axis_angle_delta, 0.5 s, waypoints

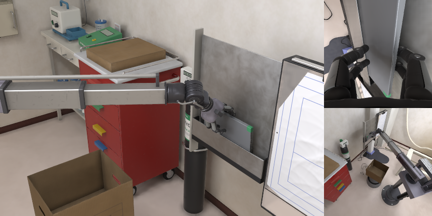R 353 -1094 984, 48 -49 -73, 52 -52 68, 40, tips 19 -26 147, 18 30 147, -18 30 147, -18 -28 147. Camera -990 -1056 1742, 87 14 -46, 16 -99 0

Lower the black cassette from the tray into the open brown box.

position: 0.0 0.0 0.0; rotation: -0.64 -0.77 0.06 0.1; gripper: 3.0; thumb: 0.0 1.2 0.0; index: 0.0 0.1 0.0; middle: 0.0 0.1 0.0; ring: 0.0 0.9 0.0
